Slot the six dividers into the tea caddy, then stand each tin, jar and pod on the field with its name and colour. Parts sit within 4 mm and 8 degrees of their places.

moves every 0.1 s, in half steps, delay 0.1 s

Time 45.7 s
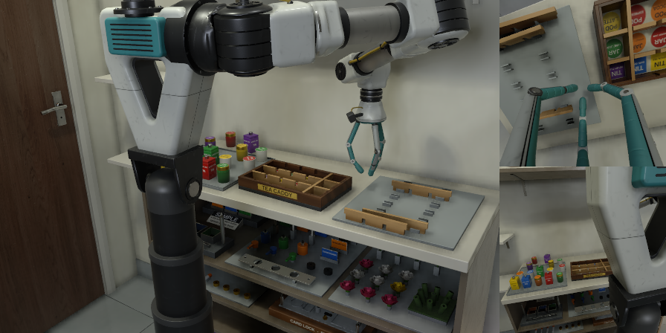C521 R584629573500600497492503600023t500482700i515509700m484509699e591519490

R549496490501546499500
R549496490503546497500
R549496490503546497500e502498489
R549496493501546499500
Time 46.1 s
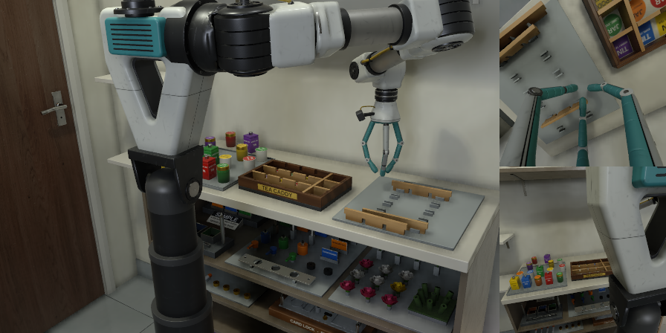C521 R593628571500600498520502598023t500482700i515509700m484509699e592519487

R552496493501544499500
R560496490501544499500
R569498486501542499500
R577502486501534499500
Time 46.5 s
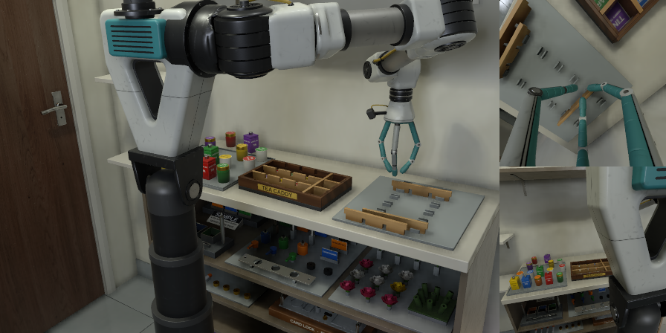C521 R604628570500600499546501589023t500482700i515509700m484509699e592520486

R577510486501522499500
R560516490
R539518492
R517514496e496506510
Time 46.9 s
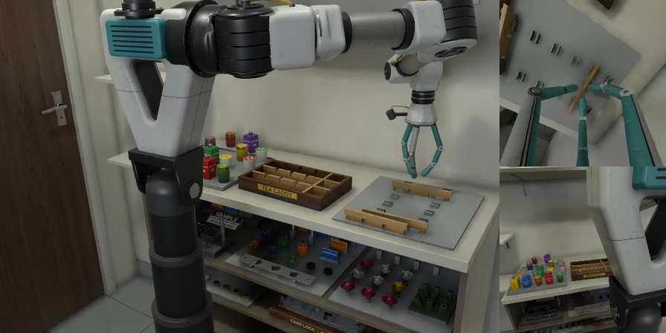C521 R617631567500600499558501582023t500482700i515509700m484509699e592523486

R504510498e496502510
Re497502506
hold
R499498499
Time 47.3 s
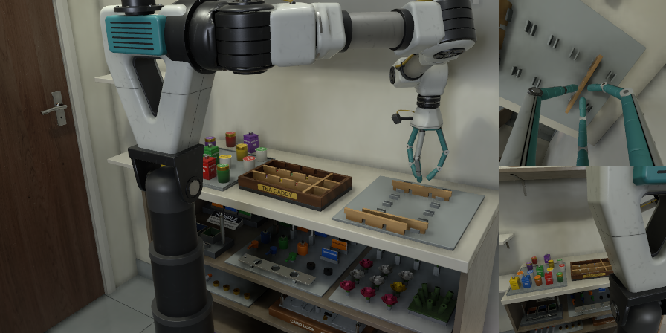C521 R618633567500600499557501582023t500482700i515509700m484509699e592523487

hold
hold
hold
R497504500e501516499
R497514500503502500500e501524499
